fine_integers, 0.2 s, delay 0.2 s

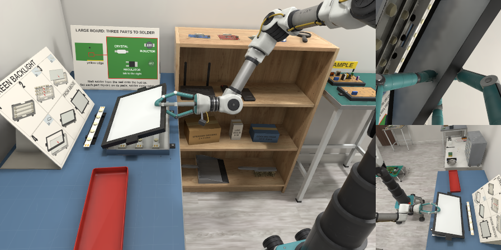R 570 -487 113, 98 -18 -2, 1 0 100, 0, tips 0 -10 197, 4 0 198, -4 0 198. Base. Camera 689 381 618, -23 -79 -56, -97 24 5
56993,-48727,11260,13024,10847,10703,0,0,-957,19722,359,40,19848,-374,47,19829,0,0,0

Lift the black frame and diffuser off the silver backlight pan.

56989,-48740,13230,12926,10751,10771,2261,0,591,19139,-2045,-1178,18543,2000,-1211,18624,8,4,0
